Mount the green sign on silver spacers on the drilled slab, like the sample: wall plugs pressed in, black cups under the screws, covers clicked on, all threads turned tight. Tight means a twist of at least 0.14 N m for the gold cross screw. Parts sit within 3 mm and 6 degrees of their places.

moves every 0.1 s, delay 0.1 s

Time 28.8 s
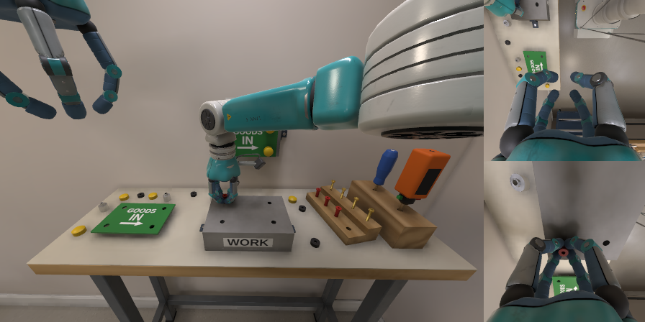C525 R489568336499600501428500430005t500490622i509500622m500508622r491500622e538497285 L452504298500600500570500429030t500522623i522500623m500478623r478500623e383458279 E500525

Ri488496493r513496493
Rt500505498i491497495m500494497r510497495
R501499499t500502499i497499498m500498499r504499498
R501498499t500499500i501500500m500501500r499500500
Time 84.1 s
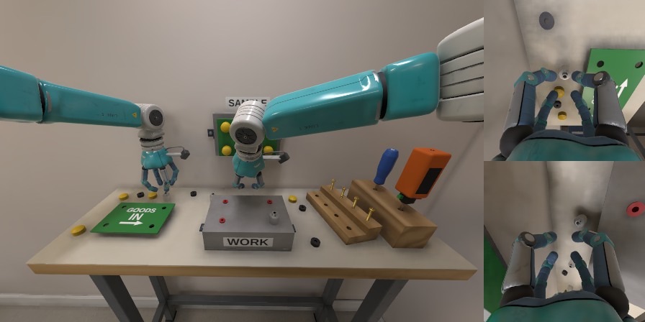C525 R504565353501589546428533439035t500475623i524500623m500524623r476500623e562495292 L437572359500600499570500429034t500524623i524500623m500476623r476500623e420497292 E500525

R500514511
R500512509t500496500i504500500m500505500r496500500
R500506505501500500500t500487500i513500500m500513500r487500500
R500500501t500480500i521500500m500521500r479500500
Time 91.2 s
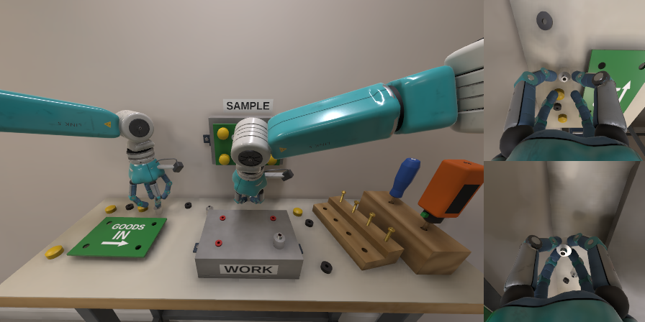C525 R505569342501589546428533439016t500485622i515500623m500515623r486500622e567496292 L436574344500600500569500428034t500524623i524500623m500476623r476500623e400496286 E500525

R500482486
R500481485
R500480485
R501483488499500500500
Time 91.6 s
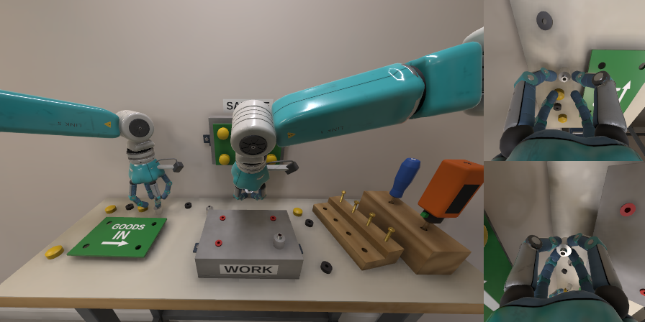C525 R505561336501589546428533439016t500485622i515500623m500515623r486500622e571492293 L436574344500600500569500428034t500524623i524500623m500476623r476500623e400496286 E500525

R503487490498500500500
R509490489496500500500
R516493485493499500500e518493500
R523496480491499500500e524492499
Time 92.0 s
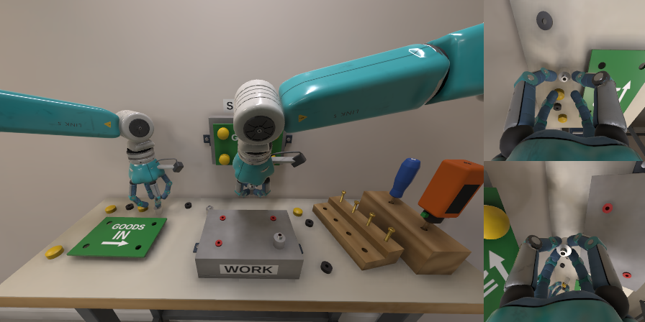C525 R506556332501590545428532438016t500485622i515500623m500515623r486500622e575489293 L436574344500600500569500428034t500524623i524500623m500476623r476500623e400496286 E500525

R527497477490499500500i487499493r511499494
R522501481491499499500
R514505488493499500500
R507510493496500500500
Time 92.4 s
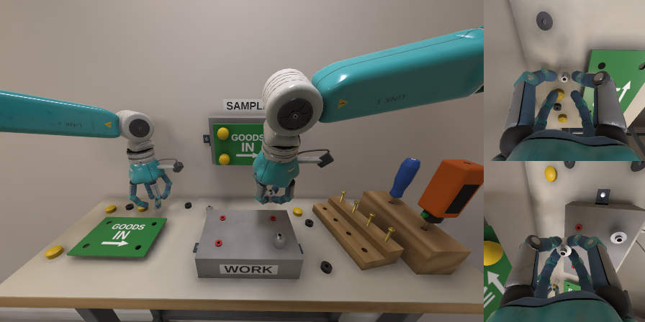C525 R516555323501595532429523433016t500485622i515500623m500515623r486500622e585486292 L436574344500600500569500428034t500524623i524500623m500476623r476500623e400496286 E500525

R503513497498500500500
R500511499
R500506499
R500503499
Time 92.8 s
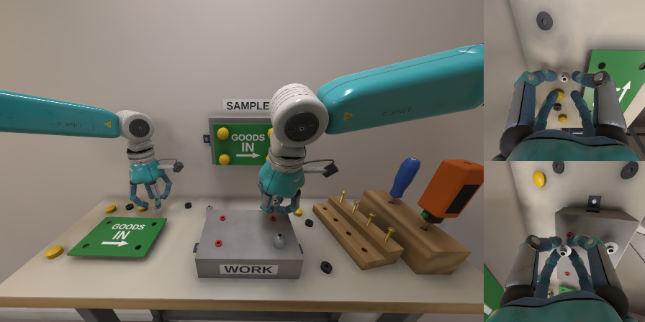C525 R518560321500596527430519431016t500485622i515500623m500515623r486500622e587489291 L436574344500600500569500428034t500524623i524500623m500476623r476500623e400496286 E500525

R500502499
R500501499t500505498i487499493m501488494r512499495
Ri487499493m501488494r512499495
Ri487499493m501488494r512499495
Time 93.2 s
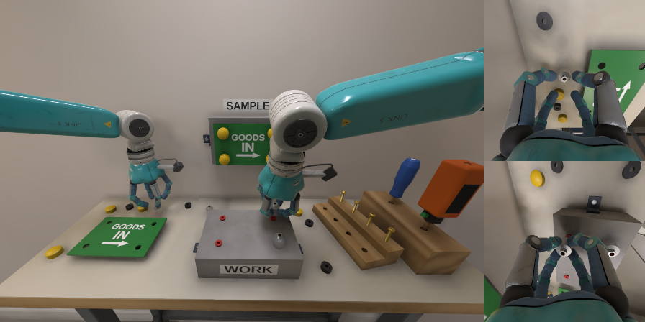C525 R519562321501596527430520432016t500485622i515500623m500515623r486500622e587490291 L436574344500600500569500428034t500524623i524500623m500476623r476500623e400496286 E500525

Ri487499493m501488494r512499494
Ri487499493m501488494r512499494
Ri487499493m501488494r512499494
Ri487499493m501488494r512499494
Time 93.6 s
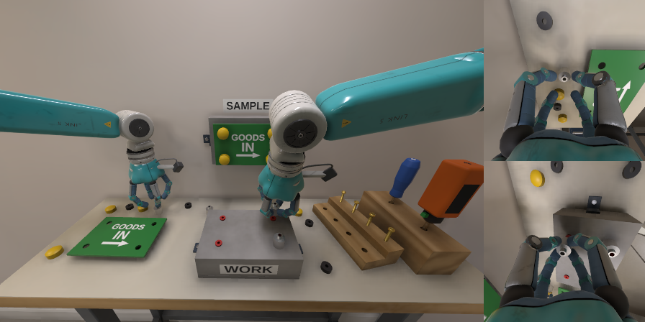C525 R519562321501596527430520432017t500485622i515500623m500515623r486500623e587490291 L436574344500600500569500428034t500524623i524500623m500476623r476500623e400496286 E500525

Ri487498493m501488494r512498494
R500499499499500500500i487498493m501488494r512498494
R500503500496500500500i487498493m501488494r512498494
R499507500494500500500i487498493m501488494r512498494
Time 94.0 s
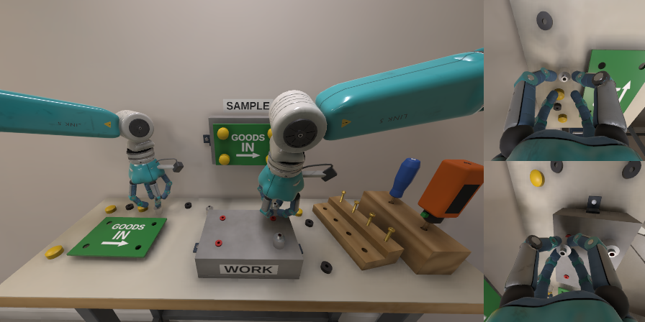C525 R519562321501596527430519431017t500485622i515500623m500515623r486500623e586490291 L436574344500600500569500428034t500524623i524500623m500476623r476500623e400496286 E500525

R499509500496500500500i487498493m501488494r512498494
R500508500i487498493m501488494r512498494
R500505499i487498493m501488494r512498494
R500503499i487498493m501488494r512498494
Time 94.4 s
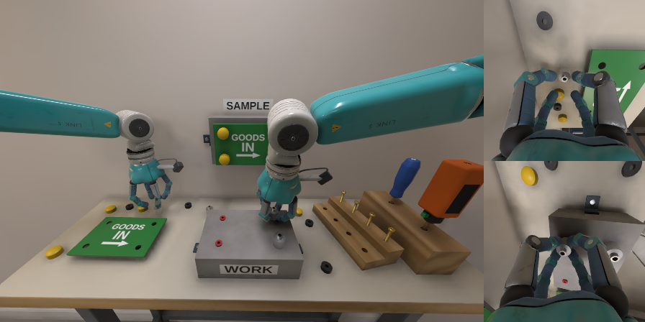C525 R518566321501598521430515430017t500485622i515500623m500515623r486500623e585493291 L436574344500600500569500428034t500524623i524500623m500476623r476500623e400496286 E500525

Ri487498493m501489494r512498494
Ri487498493m501489494r512498493
Ri488498494r512498494
Rt500506497i488498494r512498494
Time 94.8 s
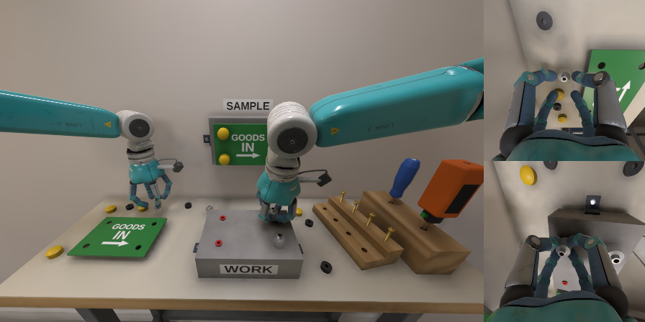C525 R518567321501598521430515430016t500485622i514500622m500515622r485500623e585493291 L436574344500600500569500428034t500524623i524500623m500476623r476500623e400496286 E500525

Ri488498494r512498494
Ri488498494r512498494
Rt500504498i491498496m500492497r509498496 L500499499
Rt500501500i497499499m500497499r503499499 L500504499
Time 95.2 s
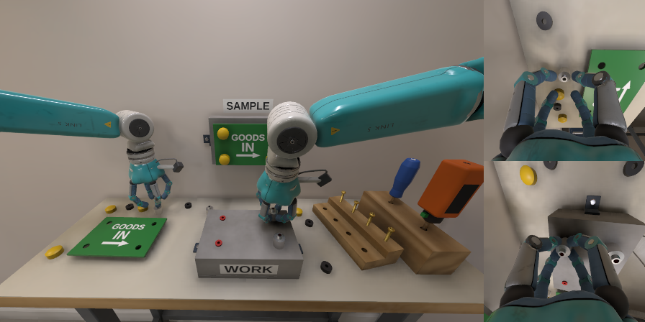C525 R518567321501598521430515430016t500485622i515500622m500515622r485500623e585493291 L436574344500600500569500428034t500524623i524500623m500476623r476500623e400496286 E500525

Rt500499500i501500500m500501500r499500500 L501510499
Rt500498500i502500500m500502500r498500500 L501513499
R501500499t500497500i503500500m500503500r497500500 L501513499t500496500i497500500m500503500r504500500
Rt500496500i504500500m500504500r496500500 L500510499t500489500i489500500m500511500r511500500
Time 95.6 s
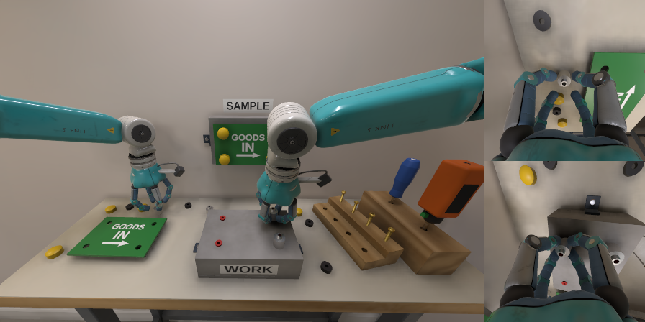C525 R518567321501598521430515430020t500483623i516500622m500516622r483500623e585493291 L437578344500600500569500428034t500524623i524500623m500476623r476500623e401499286 E500525

R500497499t500494500i507500500m500506500r493500499 L500506499t500496500i497500500m500503500r503500500
R500489499i506500501m500506501r494500500 L500502499t500496498i493500497m500507497r508500497
R500481499 Lt500497500i495500500m500505500r505500500
R501478498499501500500t500498501 Li497500501m500503501r504500501
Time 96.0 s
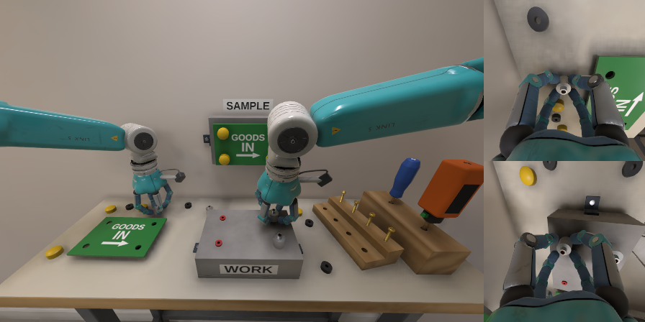C525 R518566321501598521430515430031t500478622i522500622m500521623r478500623e585492291 L437582344500600499569500428022t500517623i518500622m500482622r483500623e403501286 E500525

R503481496498502501500 Lt500502501i502500501m500498501r499500501
R507486494498502501500 Lt500499498i497500497m500503497r504500497
R512493490497502500500 L500498499t500495496i491500494m500509494r509500494
R520501484496504500500t500501500 L500491499t500492496i489500495m500511495r511500494
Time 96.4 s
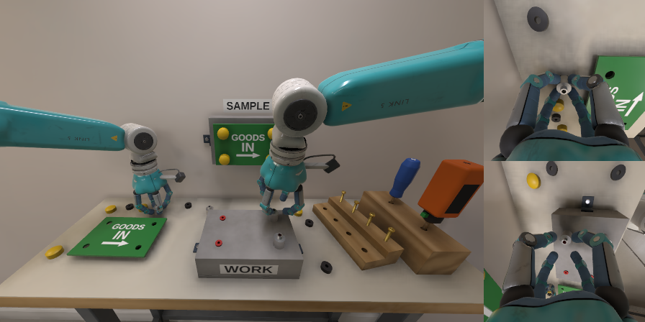C525 R520558320500598519428513432035t500476623i523500623m500524623r476500623e588489291 L437581344500600500569500428020t500517623i517500623m500484623r485500623e403501286 E500525

R527508478495505500500 L501482499t500494497m500509496
R532514475494506500500e528504489 L506477497i491500496
R534518474493506501500 L512475494
R531519476493506501500 L521475490
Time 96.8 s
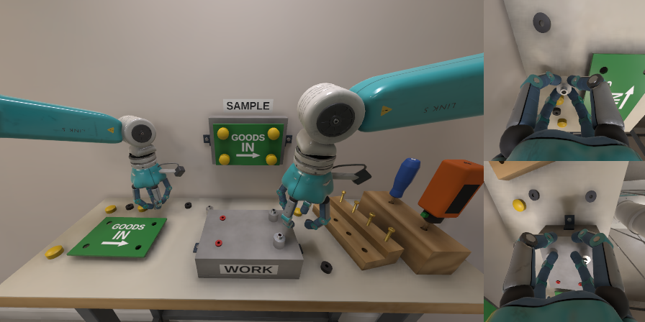C525 R529561313501599513424509435034t500477623i523500623m500524623r476500623e598489287 L437577343500600500569500428016t500515622i515500622m500485621r486500622e400497286 E500525

R526520479494506500500 L530475486
R519520485495504500500 L539477483
R512520490496503500500 L544478481
R507520495497503500500 L545479481
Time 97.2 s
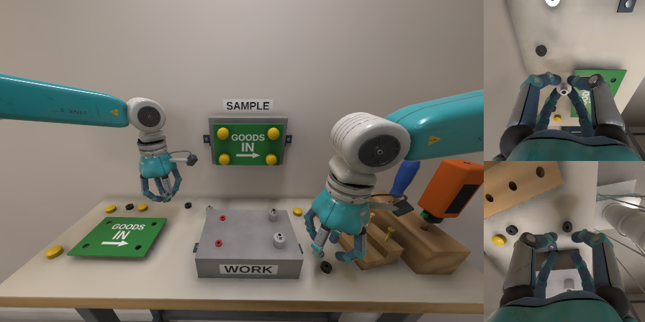C525 R541570303501600503419502442034t500477623i523500623m500524623r476500623e608494281 L448567339500600500569500428016t500515622i515500622m500485621r486500622e401493288 E500525

R502518498 L546480481
R500510499 L546480480
L544481480
L540485482
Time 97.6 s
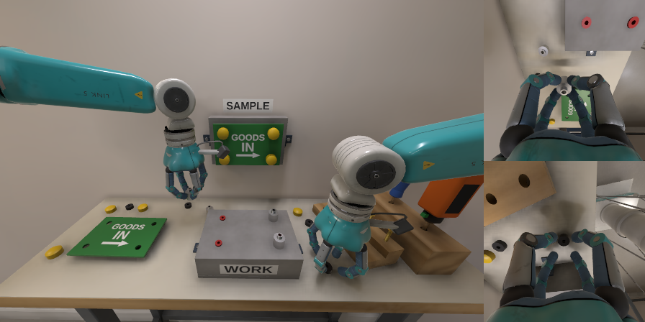C525 R544578301501600499417500444034t500477623i523500623m500524623r476500623e608498280 L470557330499600500569500428016t500515622i515500622m500485621r486500622e410490292 E500525

L534492485
L525499489
L516506493
L509513496
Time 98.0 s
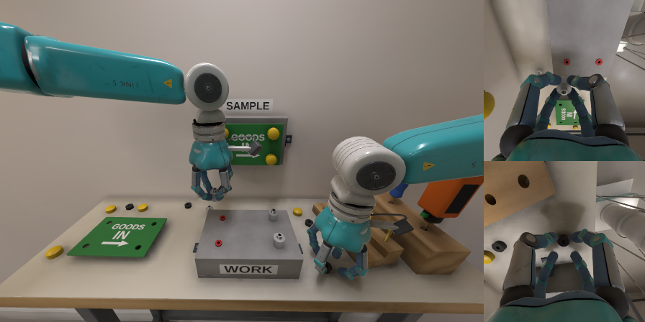C525 R544578301501600499417500444034t500477623i523500623m500524623r476500623e608498280 L485554323499600500569500428016t500515622i515500622m500485621r486500622e420489294 E500525

L504517497
L501513499
L500507499
L499503499
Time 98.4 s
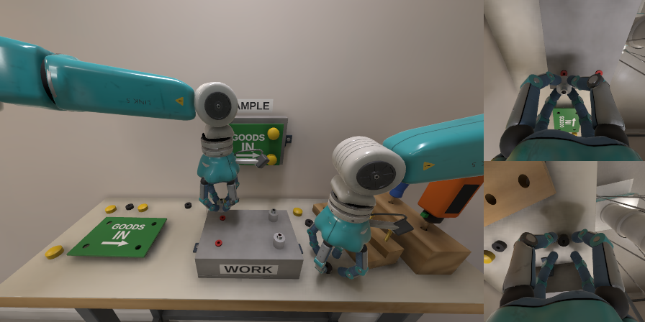C525 R544578301501600499417500444034t500477623i523500623m500524623r476500623e608498280 L488560322499600500569500428016t500515622i515500622m500485621r486500622e423493293 E500525

L499502499
L500501500
hold
hold
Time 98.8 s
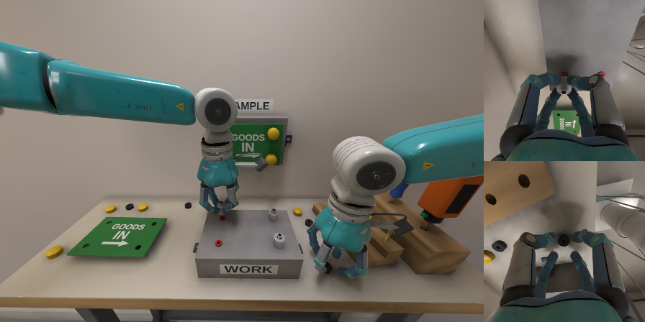C525 R544578301501600499417500444034t500477623i523500623m500524623r476500623e608498280 L488562322499600500569500428016t500515622i515500622m500485621r486500622e423493293 E500525

hold
hold
L500503498
L500508498500499499500
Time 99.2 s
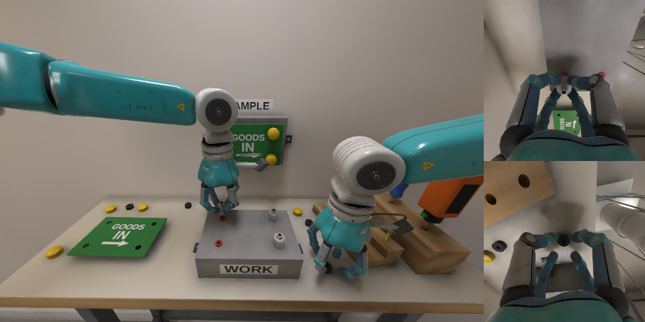C525 R544578301501600499417500444034t500477623i523500623m500524623r476500623e608498280 L488562322499600500569500428016t500515622i515500622m500485621r486500622e424494293 E500525

L500509498
L500508499
L500506499
L500504499
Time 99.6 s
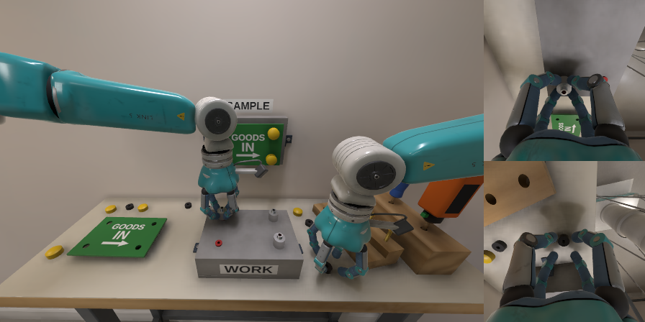C525 R544578301501600499417500444034t500477623i523500623m500524623r476500623e608498280 L488566322500600500570500429016t500515622i515500622m500485621r486500622e424496292 E500525

hold
hold
hold
L500499499t500497499i495500498m500505498r505500498
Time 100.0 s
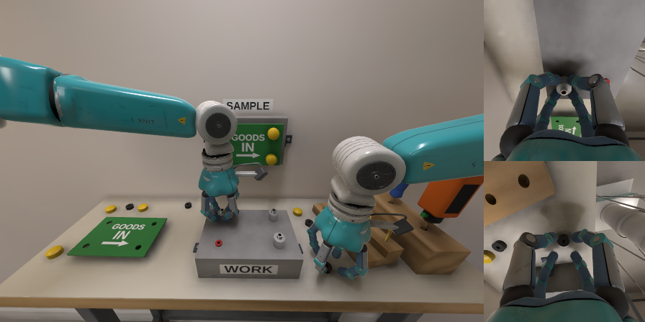C525 R544578301501600499417500444034t500477623i523500623m500524623r476500623e608498280 L488567322500600500570500429016t500515622i515500621m500485621r486500622e424496292 E500525

Lt500501500i499500500m500501500r501500500
Lt500502500i501500500m500498500r498500500
L500499499t500503500i503500500m500497500r497500500
Lt500504500i504500500m500496500r496500500
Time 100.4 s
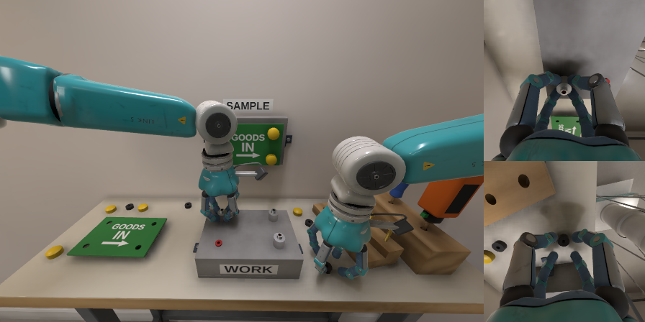C525 R544578301501600499417500444034t500477623i523500623m500524623r476500623e608498280 L488567322500600500570500429019t500516622i516500622m500484622r485500622e424496292 E500525

L500497499t500505500i505500500m500495500r494500500
L500488499t500505501i505500501m500495501r494500501
L499480499i504500501m500496501r495500501
L498478499502499499500t500502501m500497501
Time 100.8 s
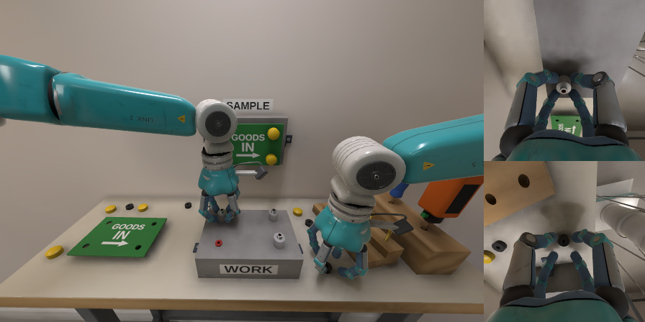C525 R544578301501600499417500444034t500477623i523500623m500524623r476500623e608498280 L488566322500600500570500429027t500521622i520500622m500480622r481500622e424495293 E500525

L495479499504498499500m500498501
L489485499505498499500t500501500r498500500
L484491500506497498500r499500500
L480496506507496497500t500501500i501500500m500499500
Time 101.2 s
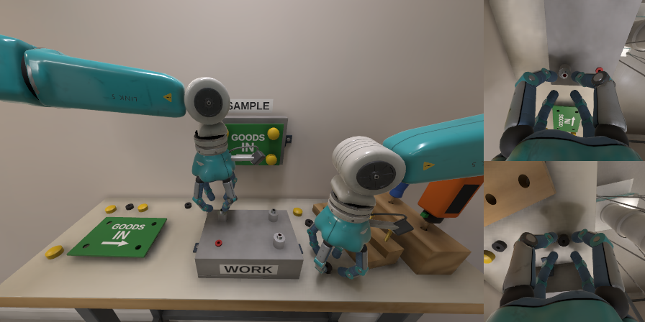C525 R544578301501600499417500444034t500477623i523500623m500524623r476500623e608498280 L486558322501600504571502430033t500523623i523500623m500477623r477500623e418491293 E500525

L479498512508496497500
L479499520510495497500
L480499526511494497500
L485501521509496498500
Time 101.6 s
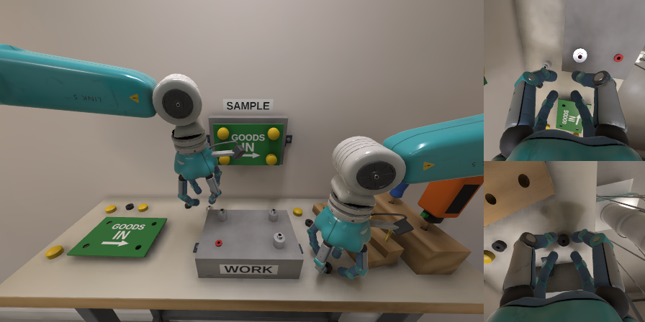C525 R544578301501600499417500444034t500477623i523500623m500524623r476500623e608498280 L477557328506598518576507436035t500524623i524500623m500476623r476500623e408490291 E500525

L491504514506497498500
L497509508
L500514506
L504518506
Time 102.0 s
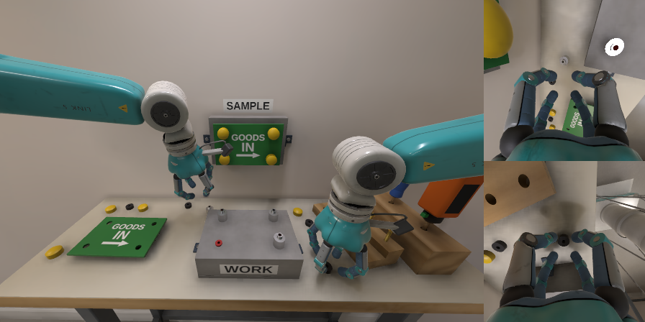C525 R544578301501600499417500444034t500477623i523500623m500524623r476500623e608498280 L472558335507596527580511440035t500524623i524500623m500476623r476500623e405492290 E500525

L506518506
L509517506
L509516507501500500500
L506516507
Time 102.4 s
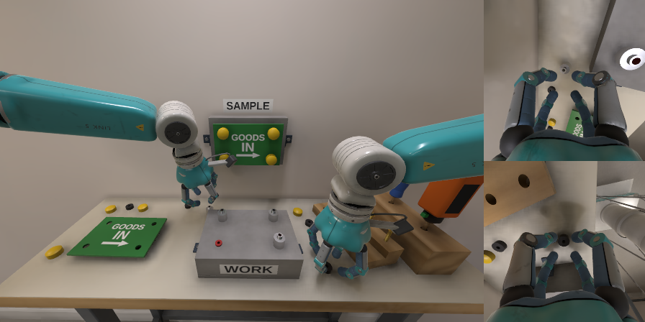C525 R544578301501600499417500444034t500477623i523500623m500524623r476500623e608498280 L474566338507596527580511440035t500524623i524500623m500476623r476500623e410496290 E500525

L503515505
L501508502
L500501500
hold
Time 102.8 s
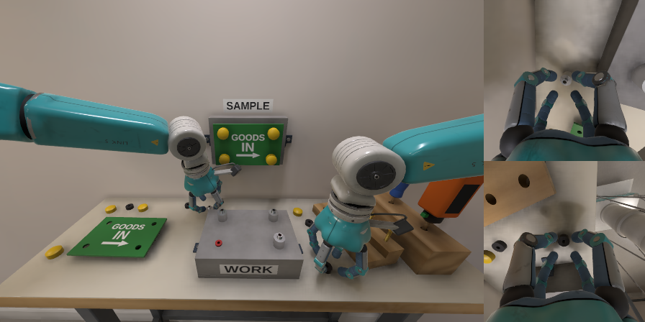C525 R544578301501600499417500444034t500477623i523500623m500524623r476500623e608498280 L476574341507596527579511440035t500524623i524500623m500476623r476500623e414500290 E500525

hold
hold
hold
hold
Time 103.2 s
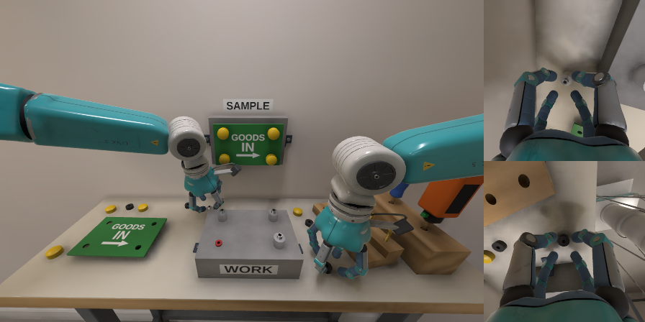C525 R544578301501600499417500444034t500477623i523500623m500524623r476500623e608498280 L476574341507596528579511440035t500524623i524500623m500476623r476500623e414500290 E500525

L498504502497500500500
L497509504494500500500
L498511503492500500500
L499512501491500500500t500496500i497500500m500504500r504500500
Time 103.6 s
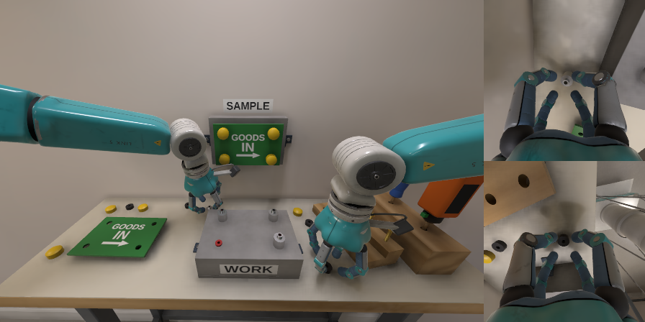C525 R544578301501600499417500444034t500477623i523500623m500524623r476500623e608498280 L476576342507597524579509440035t500524623i524500623m500476623r476500623e416501290 E500525

L500511500490500500500t500489500i489500500m500511500r511500500
L500509499490500500500t500497499i495500498m500505498r505500498
L500504499494500500500t500498500i498500500m500502500r502500500
Lt500496500i496500500m500504500r504500500
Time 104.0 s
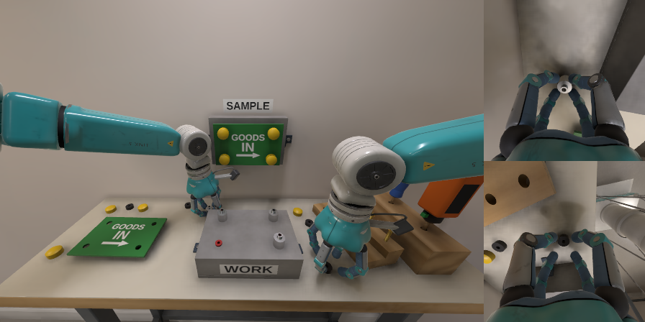C525 R544578301501600499417500444034t500477623i523500623m500524623r476500623e608498280 L475582342507599508580499439021t500517623i518500623m500482623r483500623e423503290 E500525

Lt500497501i498500501m500503501r503500501
Lt500496500i496500500m500504500r504500500
Lt500499499i498500499m500503499r502500499
L500498500501500500500t500495497i493500496m500507496r507500496
